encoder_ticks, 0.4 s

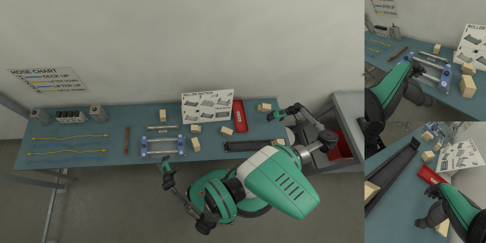R joints 73 100 -101 80 134 -63 -101, 281 -574 135, -2 -10 -100, 48 87 -10, 76, tips 15 1 124, 21 92 126, 4 92 125, -12 93 121, -28 94 108. L joints -24 14 34 133 56 -74 19, 352 307 191, 18 -58 -79, -95 -31 1, 76, tips 15 -1 125, 21 -92 126, 4 -93 125, -12 -93 122, -28 -94 107. Torso joints 407. Base. Camera 75 391 1511, 36 -20 -91, -47 -88 1
2880,3190,900,2960,3574,1333,902,76,15,1,124,21,92,126,4,92,125,-12,93,121,-28,94,108,1779,2206,2432,3557,2681,1209,2260,76,15,-1,125,21,-92,126,4,-93,125,-12,-93,122,-28,-94,107,407,0,0,2048

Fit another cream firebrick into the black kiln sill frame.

2866,3232,904,3048,3555,1544,1059,76,15,1,124,21,93,126,4,92,125,-12,93,121,-28,93,107,1779,2206,2431,3556,2680,1210,2260,76,15,-2,125,21,-93,126,4,-93,125,-12,-93,122,-28,-94,108,407,0,0,2048
